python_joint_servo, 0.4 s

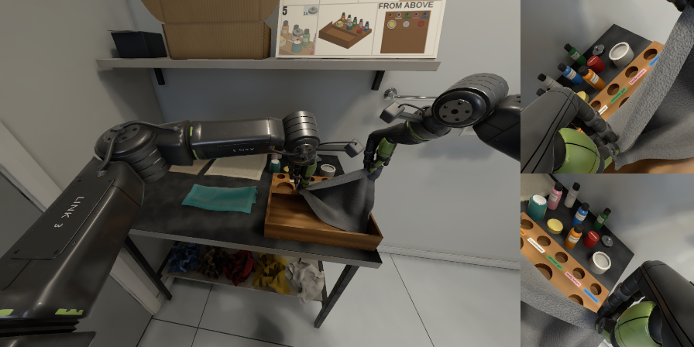R joints 107 53 -83 96 84 -76 35, 543 -231 183, -1 5 -100, 98 19 0, 0, tips 15 42 123, 17 56 126, 4 54 125, -13 49 122, -27 50 109. L joints 105 12 -90 89 -109 76 -110, 524 -65 121, -1 -4 -100, -98 22 0, 0, tips 16 -43 123, 18 -57 126, 3 -55 125, -12 -49 122, -28 -51 109. Torso joints 239. Base. Head 8 35. Camera 109 10 444, 81 11 -58, 14 -99 0
right.servo_j([1.869, 0.920, -1.456, 1.681, 1.465, -1.334, 0.614])
right.gripper.move(0.000)
right.move_thumb(0.015, 0.042, 0.123)
right.move_index(0.017, 0.056, 0.126)
right.move_middle(0.004, 0.054, 0.125)
right.move_ring(-0.013, 0.049, 0.122)
right.move_little(-0.027, 0.050, 0.109)
left.servo_j([1.826, 0.203, -1.574, 1.555, -1.908, 1.325, -1.927])
left.gripper.move(0.000)
left.move_thumb(0.016, -0.043, 0.123)
left.move_index(0.018, -0.057, 0.126)
left.move_middle(0.003, -0.055, 0.125)
left.move_ring(-0.012, -0.049, 0.122)
left.move_little(-0.028, -0.051, 0.109)
torso.move(0.239)
base.move(0.000, 0.000, 0.000)
head.move(0.140, 0.618)

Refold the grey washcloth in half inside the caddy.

right.servo_j([1.786, 0.897, -1.482, 1.693, 1.385, -1.258, 0.655])
right.move_thumb(0.019, 0.070, 0.109)
right.move_index(0.019, 0.037, 0.118)
right.move_middle(0.005, 0.046, 0.121)
left.servo_j([1.782, 0.243, -1.600, 1.534, -1.937, 1.271, -1.972])
left.move_thumb(0.019, -0.068, 0.110)
left.move_index(0.020, -0.036, 0.117)
left.move_middle(0.005, -0.048, 0.122)
head.move(0.140, 0.621)
